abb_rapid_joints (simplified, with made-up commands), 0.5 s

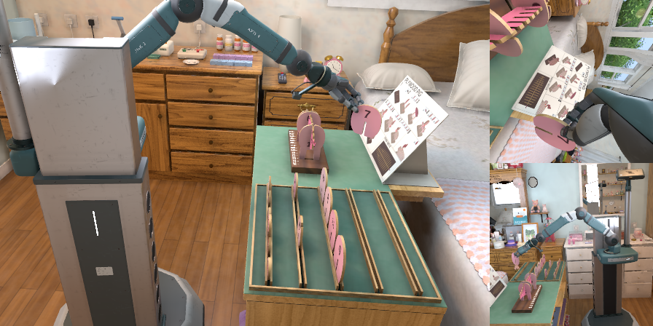R joints 86 41 82 -4 -64, 93 -762 269, -50 -62 -61, 77 -64 3, 1, tips 15 37 124, 21 53 126, 4 53 125. Torso joints 591. Base. Camera -1035 -312 706, 87 -8 -49, -8 -100 3
MoveAbsJ [85.8,41.1,81.6,-4.4,-63.8], v10, fine, tool0;
g_MoveTo 0.9;
Set_thumb [15.1,37.1,124.1];
Set_index [20.8,53.0,125.5];
Set_middle [3.8,53.2,125.0];
Set_torso [591.3];
Set_base [0.0,0.0,0.0];

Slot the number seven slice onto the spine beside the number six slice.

g_MoveTo 0.0;
Set_thumb [17.0,51.1,119.1];
Set_index [20.1,42.7,121.3];
Set_middle [4.5,47.7,122.3];
Set_base [-92.1,-13.2,16.9];
